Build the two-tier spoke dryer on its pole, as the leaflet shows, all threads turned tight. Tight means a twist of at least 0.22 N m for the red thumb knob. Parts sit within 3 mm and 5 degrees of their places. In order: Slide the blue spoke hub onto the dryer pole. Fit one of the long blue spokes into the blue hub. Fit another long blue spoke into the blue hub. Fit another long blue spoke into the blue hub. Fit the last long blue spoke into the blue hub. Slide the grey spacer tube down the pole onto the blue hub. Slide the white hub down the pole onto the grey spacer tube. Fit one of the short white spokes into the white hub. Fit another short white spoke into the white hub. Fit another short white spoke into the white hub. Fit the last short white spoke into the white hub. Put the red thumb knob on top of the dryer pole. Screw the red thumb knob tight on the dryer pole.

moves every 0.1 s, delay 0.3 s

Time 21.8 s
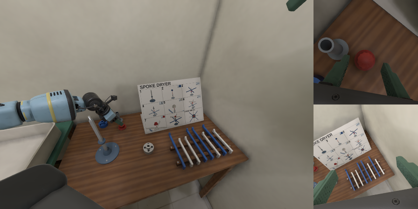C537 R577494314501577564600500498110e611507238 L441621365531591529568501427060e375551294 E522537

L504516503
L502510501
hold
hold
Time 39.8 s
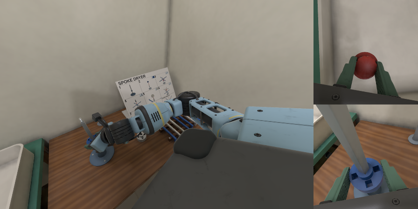C538 R427606319421557520525500597055e538573345 L351594217483591538591500540034e398545130 E450538

hold
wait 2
R508495498
R517490497500501499497
R528488498498502497500
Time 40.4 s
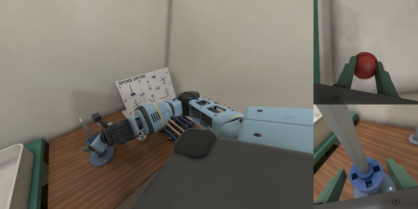C538 R427607319421557520525500597076e537573345 L351594217483591538591501540034e398545130 E450538

R537490501496503493495e523484507
R546496507493506488500e528479508
R552503512490509484493e531479506
R556507515489511481500
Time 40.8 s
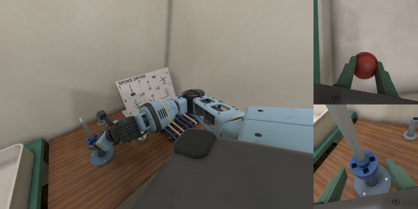C538 R436603318423560521527502596068e542571347 L351594217483591538592500540034e398545130 E450538

R558509517490512479492
R559510518491513480500
R559511519492513482491
R558513521494512484500
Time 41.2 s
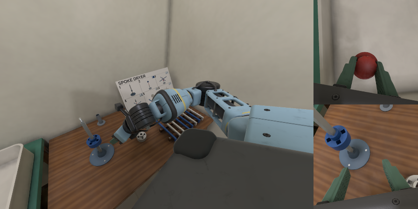C538 R462604324446582520543507590053e559561349 L351594217483591538592500540034e398545130 E450538

R556514521494512486492e538488491
R555515521493512488500e540488488
R554515522493512489494e540488486
R552515521492512489500
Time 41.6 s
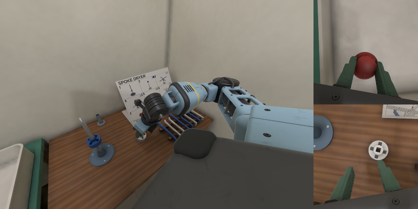C538 R487609333471594518560503580036e576556347 L351594217483591538592500540034e398545130 E450538

R548514520492511490497
R541512517493509492500
R531509512495507494500
R516505506498504497500
